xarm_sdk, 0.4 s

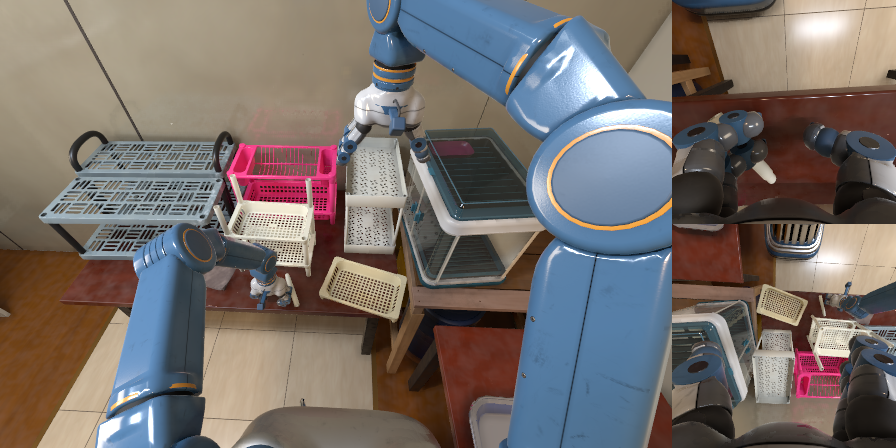R 505 -58 623, 0 0 -100, 0 100 0, 115, tips 0 -72 116, 15 70 117, -15 70 117. L 524 233 42, 0 0 -100, 0 100 0, 33, tips 0 28 108, 15 -27 109, -15 -27 109. Camera 60 4 917, 67 3 -74, 5 -100 0
right.set_servo_cartesian([505.0, -58.0, 622.5, -180.0, 0.0, 180.0])
right.set_gripper_position(850)
right.move_thumb(0.0, -71.6, 115.8)
right.move_index(15.3, 70.4, 117.4)
right.move_middle(-15.3, 70.4, 117.4)
left.set_servo_cartesian([524.2, 232.6, 41.9, 179.9, 0.0, 179.8])
left.set_gripper_position(242)
left.move_thumb(0.0, 28.4, 107.8)
left.move_index(15.2, -26.8, 109.2)
left.move_middle(-15.2, -26.8, 109.2)

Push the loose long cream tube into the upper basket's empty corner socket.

right.set_servo_cartesian([505.0, -58.0, 622.4, -180.0, 0.0, 180.0])
left.set_servo_cartesian([540.5, 208.8, 42.8, 179.9, -0.1, 190.4])
left.set_gripper_position(241)
left.move_thumb(0.0, 28.2, 107.4)
left.move_index(15.2, -26.8, 109.3)
left.move_middle(-15.2, -26.8, 109.3)
